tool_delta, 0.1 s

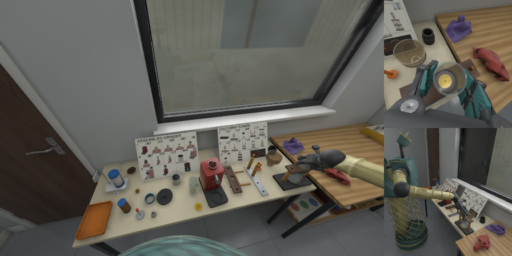R 697 641 500, 28 80 53, 88 0 -47, 55. Base. Camera 840, 0 60 80, 100 0 0

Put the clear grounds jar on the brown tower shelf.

R501501500500500500520 B500500500
